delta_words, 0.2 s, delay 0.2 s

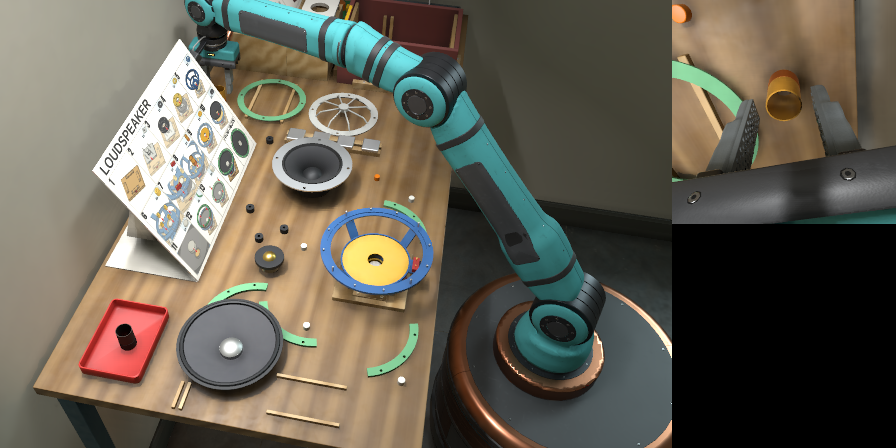R -265 977 1365, 0 100 0, -98 0 18, 44. Base. Camera 1848, 2 73 68, 100 -3 0

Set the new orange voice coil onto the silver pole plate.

R down 6 tipaway 0 B500500500
